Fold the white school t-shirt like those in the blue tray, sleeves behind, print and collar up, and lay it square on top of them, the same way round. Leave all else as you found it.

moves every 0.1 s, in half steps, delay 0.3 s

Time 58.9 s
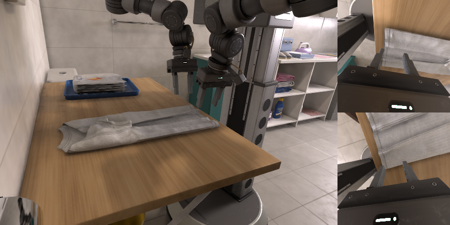C521 R516561455510597476408500461048e450476480 L533561424490596524408500461051e556478350

R510498485500494500500 L517500490500492500500 B500500487
R509500488500494500500 L517500490500494500500 B500500489
R508500486500494500500 L515500491500494500500 B500500490
R507500489500494500500 L512500493 B500500492
R505500492 L510500494500496500500 B500500495
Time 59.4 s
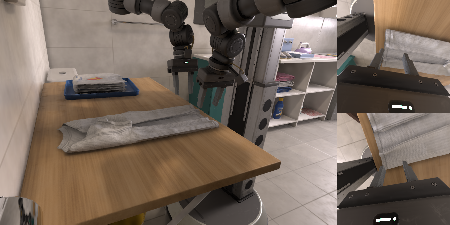C521 R516561455510597476408500460048e451476485 L534561424490597524408500460051e553478349

R506500494500496500500 L510500497500496500500 B500500497
R506500494 L508500498
R504500495500498500500 L505500497500498500500
R501500497
R501500497500498500500 L502500499
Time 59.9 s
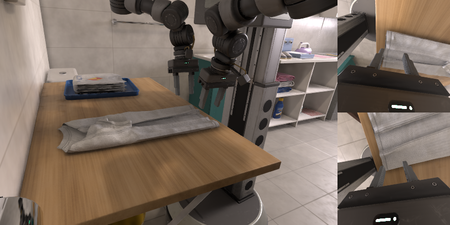C521 R517561454511597477409500459048e452477486 L535561423489597524409500458051e553479348

Le497494499
hold
L500498500
hold
hold
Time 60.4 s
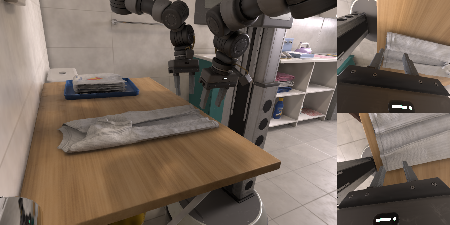C521 R517561453511597477410500457048e453477486 L536561423489597524409500458051e553478347

R503502501 L500502500
R509516504 L504516502498500501500
R518532508499500503500 L508534505499500503500
R524540509498500504500 L510542506498500504500
R525540506498500504503 L509540504
R519536505498500504500 L508536505499500505500
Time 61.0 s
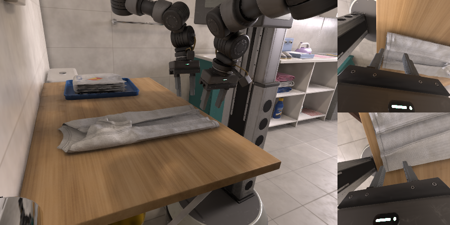C521 R518563453511597477410500457048e453478486 L536562423489597523409500458051e553479347

R515532505498500504500 L507532503
R510528506498500504500 L504528502498498504500
R508524505 L503524501498498504500
R504520502499500503500 L501520502
R500518500 L500518500
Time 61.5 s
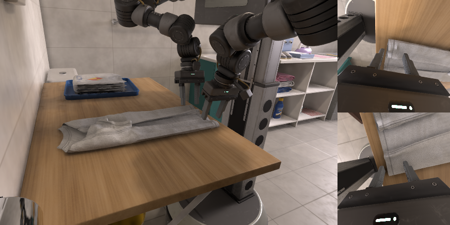C521 R523572455508597475410496458051e459487484 L538572424486597522409496458051e559488348

R500516500 L500516500
R500514500 L500514500
R500512500 L500510500
R500508500 L500508500
hold
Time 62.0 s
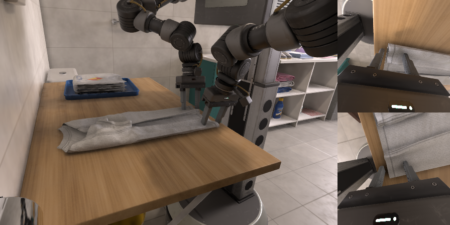C521 R524576455506597475410495457051e460492485 L538577424484596521410495457051e562493349

hold
hold
R497504499501500497495 L497504499502500499496
R496506498499500498490 L497504499502500499491
R495506499500500500500 L495504499
R495506499502500499490 L495504499499502498495
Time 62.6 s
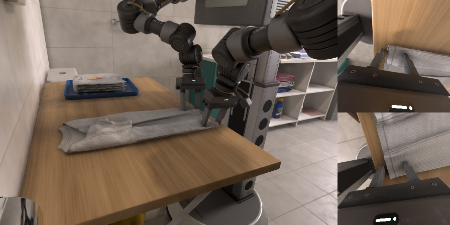C521 R524577455506596474410494458051e461493486 L538578424484596521410494457051e564494349

R495506499 L495504499
R495506499502500499495 L496506498502500499496
R493506497 L493504497
R495506499502500499495 L493504497502500499495
R493506497 L493506497499500498500
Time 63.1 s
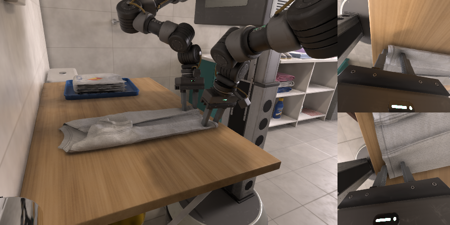C521 R523577454506596474410494458038e460493487 L537578423484596521410494458037e563493349

R495506499501500497495 L495506499499500498496
R492506498 L493506497
R495506499501500497495 L493506497502500499495
R492506498 L493506497
R493506497502500499495 L493506497501500497495
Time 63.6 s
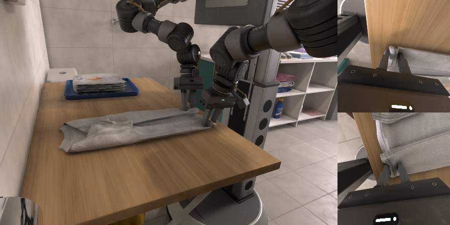C521 R522577454506596474410494457024e459492487 L536577423484596521410494457024e563493349

R492506498 L493506497499500498500
R492506498500500500492e497494499 L493506497500500500492
R491508496500502500492e497496502 L491506496500500500492
R491508496e498500504 L492506495
hold
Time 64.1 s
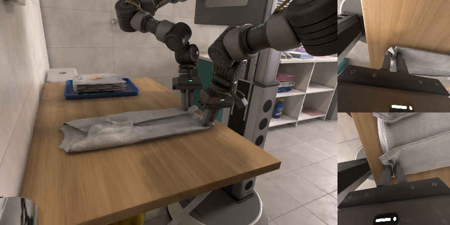C521 R520577453507596474410495457015e458492488 L535577422484596521410495458015e562492349

hold
hold
L496506498
hold
hold
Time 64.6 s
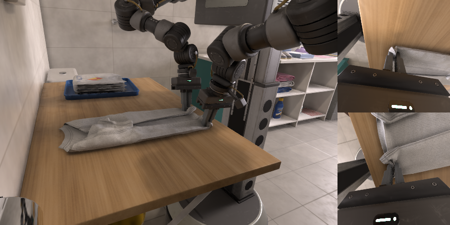C521 R519577453506596474409495458008e457491488 L534577422484596521410494458007e562492349

R495498499 L496498498
R492488498 L496488498
R492480498 L493480497
R493476497 L493476497
R493474497 L493472497e482472497
R492472495 L493472497
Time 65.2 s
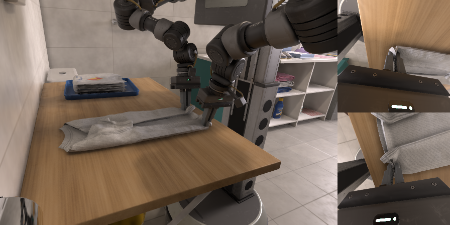C521 R518576452506596474409495458007e457490488 L533576421484596521410495458006e562491349

R490470494 L489470497
R487470494 L485470495
R480468491502498499500 L480468491501500497500
R477466488 L478466490
R472466489 L474466488
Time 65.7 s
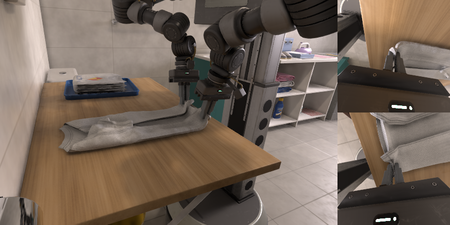C521 R516569451506596474409495458007e455484487 L531569420484596521410494458006e558485348

R471468487501500497500 L471468487
R470470485 L469470486
R470472485 L469472486502500499500
R469474486 L469474486
R469476486501500497500 L469476486501500497500
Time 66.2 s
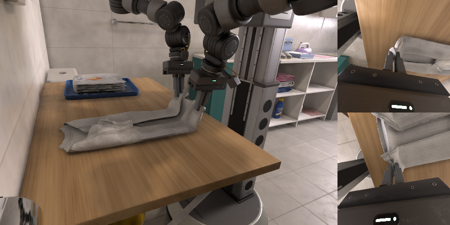C521 R510561449508597475410496457007e451476488 L525561417485597522410496457006e554477347

R466476485e484468516 L466476485501500497500
R466478485 L466478485501500497500
R464480482501500497500 L465480484501500497500
R465482484 L465482484
R465484484 L464484482502500499500
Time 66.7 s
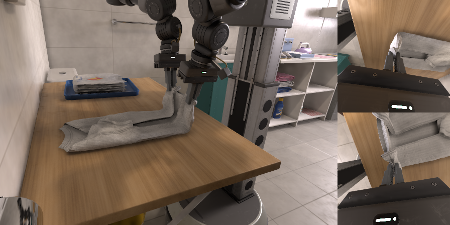C521 R502555445509597476410498457007e447469492 L517555414487597522410498457006e552471346

R464486486502500499500 L465486484502500499500
R466488485 L466488485
R467490484 L467488487e486478504
R467492484 L467492487e484484507
R467492487 L467492487
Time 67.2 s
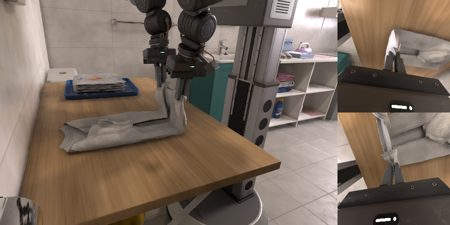C521 R493551441511597477410500457007e444464496 L508551410488597524409500458006e550466346

R467492487 L469492486
R468494489 L469494486
R470496488 L470496488
R471498490 L471498490
R480498493 L482498492
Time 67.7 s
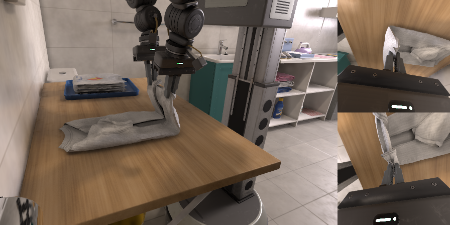C521 R485549438511597477410500457007e442461498 L500548407489597524409500458006e547463347

hold
hold
hold
L500500500
hold
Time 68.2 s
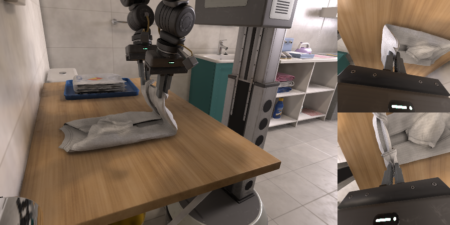C521 R480548436511597477410500457007e441461500 L495548405489597524409500458006e545462348

hold
hold
hold
B505500500
B518500500
B533500500
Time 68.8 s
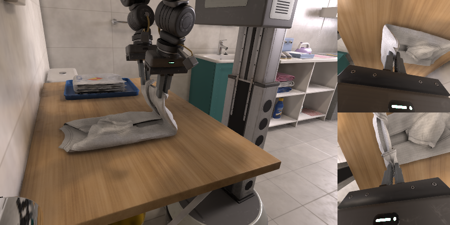C521 R480548436511597477410500457007e441461500 L495548405488597523409499458006e545462348

L492504495501500497500 B544500500
R490506494501500497500 L490506494 B547500500
B542500501
R504498502 B528500501
hold
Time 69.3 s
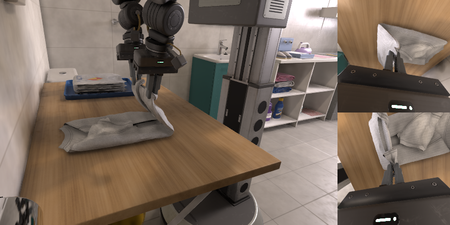C521 R471548430510597477410499457007e431461494 L485548399488597523409499457006e534462342

hold
hold
hold
hold
hold
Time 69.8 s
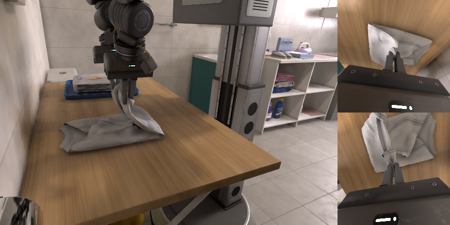C521 R458549422512597477410501457007e420461487 L473549391490597524410501457006e524462335

hold
hold
hold
hold
hold
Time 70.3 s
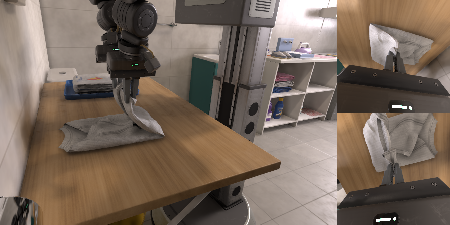C521 R459549422512597477410501457007e420461487 L474549391489597524410501457006e524462336

hold
R484504493 L484504493
R475504489500500500497 L475504489500500500497
R467506487 L467506487
R466510485 L466510485
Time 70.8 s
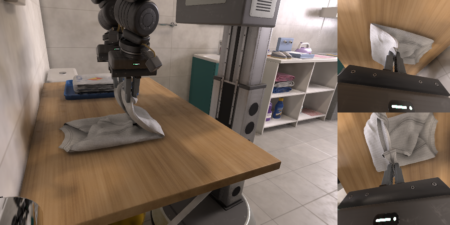C521 R460548423511597477410500457007e420461487 L474548392489597523410500457006e524462336

R466512485 L466512485
R466514485 L467514484
R469514486 L469514486
R470514488 L470514488
R469514486 L469514486500500500500
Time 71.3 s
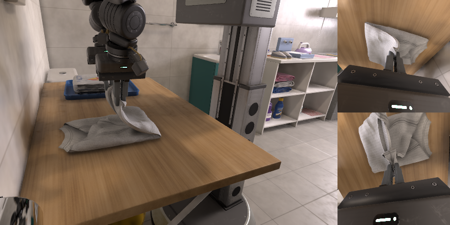C521 R452550420511597477410500457007e420462488 L467550389489597524410500457005e521463338

R466518485 L469518486
R469522486501502497500 L469520486501500497500
R469524486 L469524486
R470524488501500497500 L470524488501500497500
R470526488 L471526487
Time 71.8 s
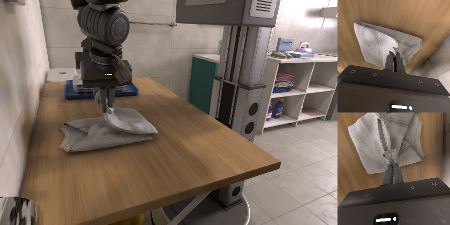C521 R444554416511597477410500457006e421464487 L459554385490597524409501458005e516465341

R474524488502500499500 L474526488501500497500
R477524488502500499500 L477526488
R478524490501500497500 L478524490
R480524493 L479522492
R482522492 L482520492500500500500
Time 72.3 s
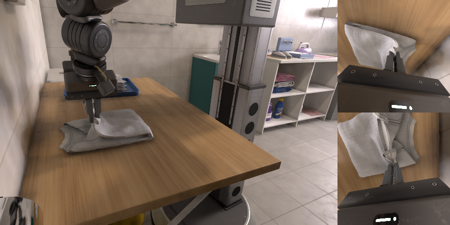C521 R437560413513597478410503458006e423467484 L452560382492597525409503458005e511468347

R482522492 L483520494
R484522493 L484522493502500499500
R487522494502500499500 L486522492
R487520494 L487522494
R488518495 L488520495499500498500
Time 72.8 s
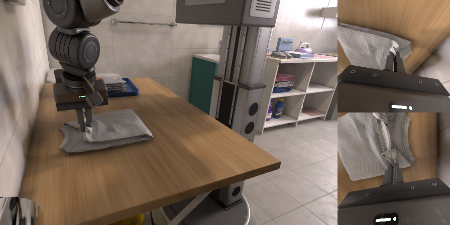C521 R432566411515596478410504457006e425471481 L447566380493597525409504458005e506471353

R493512497
R497506499 L497504499
L500500500
hold
hold
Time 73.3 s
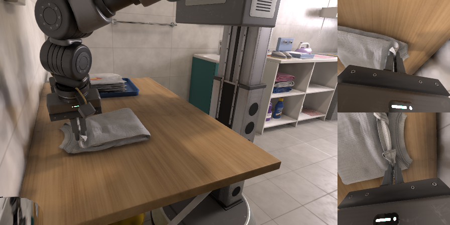C521 R429571409515596479410505457006e428474478 L444571378494596526410505458005e503474358

hold
hold
hold
hold
hold
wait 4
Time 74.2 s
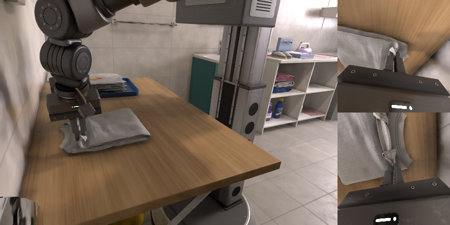C521 R429571409515596479410505458006e428474478 L444571378494597525410505458005e503474358

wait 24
R500500500500500500509 L500500500500500500510
R497500499499500503500 L496500498499500503500
R493502497497500507519e497494502 L493502497497500507520
R491502496494500510500 L491502496494500510500
R490500494494500513509 L491502496494500513509
R490500494494500513500 L489500493494500513500
R490500494494500513504 L489500493495500515504
R488500495492500514500 L487500494495500515500e511496484
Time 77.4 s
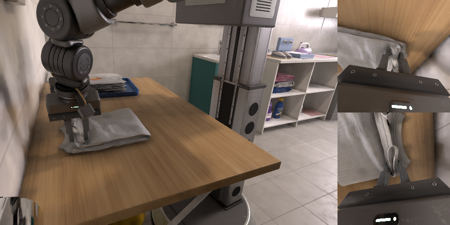C521 R428571409512597477410501457025e427474478 L442571378490597524409501458025e504475357

R485500495492500514500 L487500494494500513500e515496486
R484500493494500513500 L484498493492500514500e510500489
R480500491494500513500 L482498492492498514500e511504491
R480500491494500513500 L480500491494500513500e506504494
R480500491495500512500 L480502491494500510500
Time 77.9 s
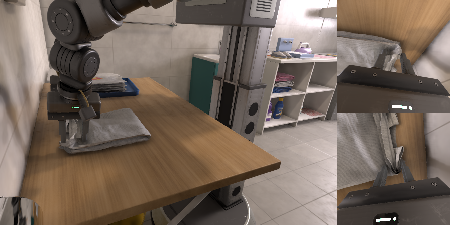C521 R425571407500596471410488458038e426473481 L439571376479596519410488458038e507475353

R480500491496500509500 L479502489496500509500
R478498490496500509500 L479500492496500509500
R480500491495500508500 L480498491498500508500
R483500491497500507500 L482498492497500507500
R484496493 L484496493
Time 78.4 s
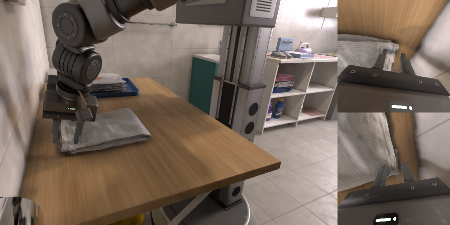C521 R420571405491594467412477459038e426474481 L435571374469594514412477459038e509476352

R487492494 L488492495
R493482497 L493482497
R499474498 L497474499
R501468502 L501470502
R504468502 L504468502
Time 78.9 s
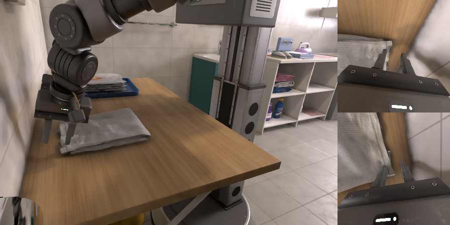C521 R416571403487593465413473459038e426474480 L430571372465593512413473459038e508476353

R504472502 L505472504
R505476501500500500503 L505476504500500500503
R509480504501500497500 L509480507501500497500
R517482509501500495505e494480501 L515480510502500496505
R527482514503500493500e493480504 L527482514504500495500
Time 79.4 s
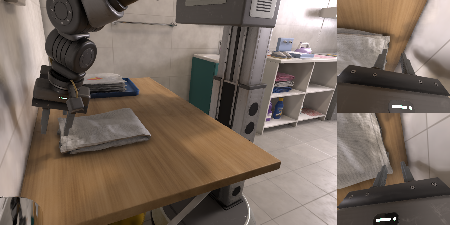C521 R416564403487593465413472459038e424469482 L431564372465593512413473459038e509472350

R536482518504500495500 L536482518503500493500
R546482519503500493500 L546482522503500493500e517482481
R550484521501500495504 L548484522503500493505e518482480
R550486526501500495500 L554488524503500493500
R553490527503500493503 L555492526
